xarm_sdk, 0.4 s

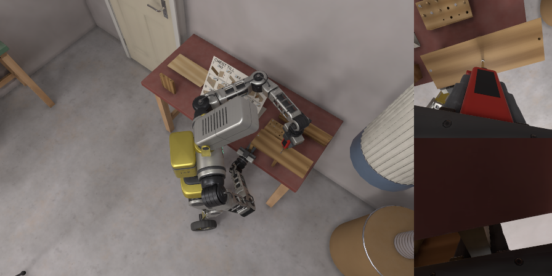R 349 156 73, 68 70 23, -71 70 -1, 18. L 462 39 304, 0 2 -100, 27 -96 -1, 42. Base. Camera 4 -500 1580, 3 43 -90, 99 -11 -2
right.set_servo_cartesian([349.0, 156.0, 72.8, -2.3, 76.6, 43.3])
right.set_gripper_position(138)
left.set_servo_cartesian([462.3, 39.1, 303.6, -179.2, -0.3, 15.7])
left.set_gripper_position(323)
base.move(0.0, 0.0, 0.0)

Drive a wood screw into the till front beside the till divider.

right.set_servo_cartesian([348.7, 155.6, 73.1, -7.7, 75.8, 37.7])
right.set_gripper_position(0)
left.set_servo_cartesian([462.2, 38.3, 286.7, -179.9, -0.1, 15.2])
left.set_gripper_position(246)
